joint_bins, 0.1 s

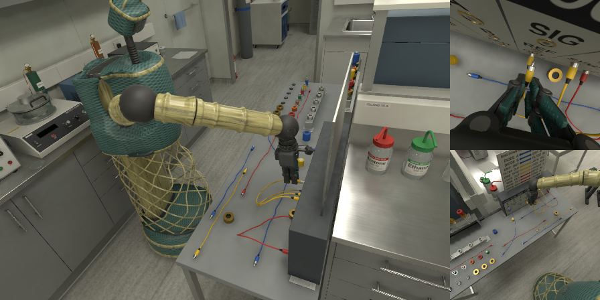R joints 127 40 37 89 -63 -61 39, 848 -356 117, 10 -1 -99, -14 -99 0, 12. Torso joints 615. Camera 915 -1163 875, -30 74 -60, 95 28 -12

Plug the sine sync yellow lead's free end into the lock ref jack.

127 127 128 126 128 129 127 1 128
